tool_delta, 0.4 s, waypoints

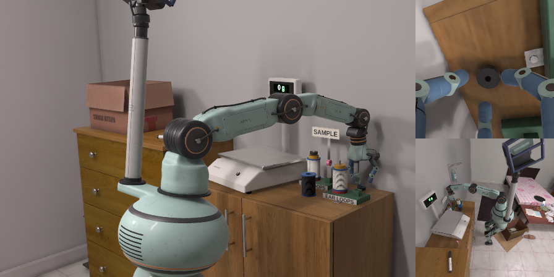R 571 564 1917, 11 99 6, -99 11 7, 45, tips 0 -30 147, 26 15 147, -26 15 147. Base. Camera 1405, -1 19 98, 100 4 0

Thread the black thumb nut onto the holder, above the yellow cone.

R503504523501500500490t500505500i496497500m505497500
